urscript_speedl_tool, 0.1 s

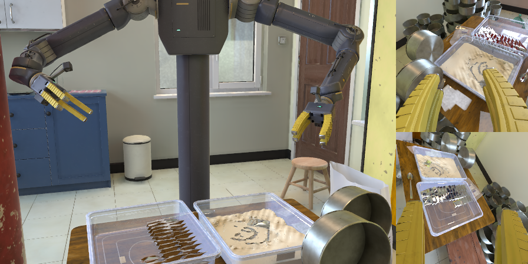R -363 140 1045, 78 49 -38, -19 -39 -90, 110. L 353 241 1101, -49 53 -69, -83 -3 56, 68. Camera 530, 0 19 98, 100 1 0

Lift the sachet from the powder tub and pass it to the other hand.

speedl(in_tool([0.000, 0.000, 0.000, 0.00, 0.00, 0.00]), a=5) # right
rq_move(0) # right
speedl(in_tool([-0.044, 0.076, 0.108, 0.44, -0.08, -0.31]), a=5) # left
rq_move(100) # left
